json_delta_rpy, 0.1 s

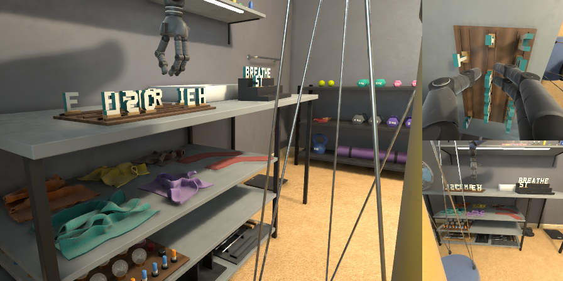R 672 -51 947, 13 0 -99, -99 -8 -13, 24, tips 0 -36 177, 15 10 178, -15 11 178. Base. Camera -118 645 906, 64 -74 -21, -76 -65 -2

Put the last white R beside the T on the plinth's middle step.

{"arm": {"position": {"x": 0.1, "y": 16.7, "z": -9.8}, "grip": 0.15}}
